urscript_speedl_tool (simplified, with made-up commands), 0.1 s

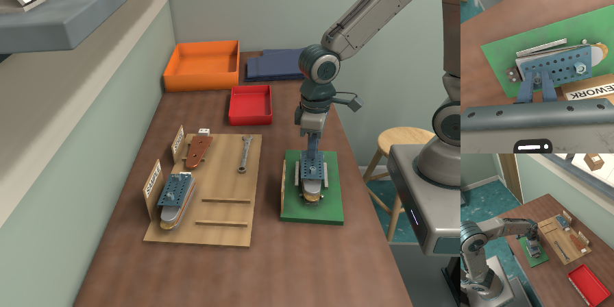R 166 535 750, 0 100 0, -34 0 -94, 13. Base. Camera 617, -4 58 82, 100 7 0

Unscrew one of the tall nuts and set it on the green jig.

speedl(in_tool([0.000, 0.000, 0.000, 0.01, 0.03, -0.03]), a=5)
rq_move(191)
set_base([0.000, 0.000, 0.00])
